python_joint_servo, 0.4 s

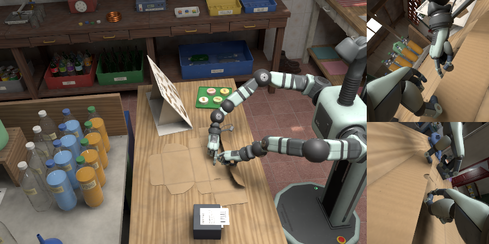R joints 108 11 37 62 -4 -33 -81, 638 -28 825, 18 7 -98, 22 97 11, 0, tips 28 65 79, 24 92 102, 5 34 54, -8 31 49. L joints 121 24 48 106 28 29 -32, 593 68 868, 30 -10 -95, -91 28 -31, 25, tips 14 -14 90, 13 -66 91, 5 -37 63, -9 -34 55. Torso joints 617. Base. Camera 831 1120 2069, -4 -75 -65, -99 9 -5
right.servo_j([1.877, 0.197, 0.644, 1.075, -0.062, -0.576, -1.420])
right.gripper.move(0.000)
right.move_thumb(0.028, 0.065, 0.079)
right.move_index(0.024, 0.092, 0.102)
right.move_middle(0.005, 0.034, 0.054)
right.move_ring(-0.008, 0.031, 0.049)
left.servo_j([2.105, 0.425, 0.836, 1.844, 0.481, 0.498, -0.567])
left.gripper.move(0.025)
left.move_thumb(0.014, -0.014, 0.090)
left.move_index(0.013, -0.066, 0.091)
left.move_middle(0.005, -0.037, 0.063)
left.move_ring(-0.009, -0.034, 0.055)
torso.move(0.617)
base.move(0.000, 0.000, 0.000)

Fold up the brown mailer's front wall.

right.servo_j([1.861, 0.158, 0.613, 1.056, -0.032, -0.596, -1.432])
right.move_index(0.028, 0.068, 0.106)
left.servo_j([2.121, 0.434, 0.836, 1.877, 0.496, 0.511, -0.551])
left.gripper.move(0.024)
left.move_thumb(0.013, -0.015, 0.089)
torso.move(0.616)
